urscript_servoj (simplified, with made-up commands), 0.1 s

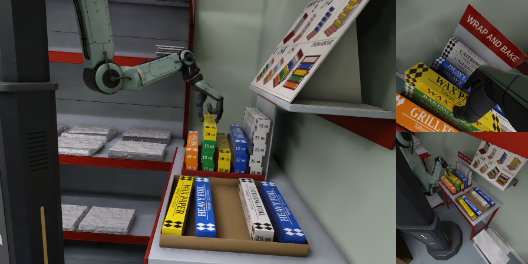R joints 6 3 105 -26 -81 44, 560 -130 976, 0 0 -100, 61 -79 0, 24, tips 19 26 148, 20 86 150, 8 53 88, -13 48 78. Torso joints 827. Base. Camera -382 -790 1210, 77 59 -25, 62 -78 7
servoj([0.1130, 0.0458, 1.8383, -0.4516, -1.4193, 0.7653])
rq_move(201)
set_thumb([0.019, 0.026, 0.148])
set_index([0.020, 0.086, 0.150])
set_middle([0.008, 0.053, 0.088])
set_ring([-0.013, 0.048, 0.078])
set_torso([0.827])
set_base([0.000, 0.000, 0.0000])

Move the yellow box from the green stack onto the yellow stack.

servoj([0.1130, 0.0458, 1.8396, -0.4516, -1.4203, 0.7648])
rq_move(237)
set_thumb([0.021, 0.048, 0.143])
set_index([0.023, 0.065, 0.145])
set_middle([0.008, 0.052, 0.085])
set_ring([-0.013, 0.048, 0.075])
set_base([0.000, 0.000, -0.0003])
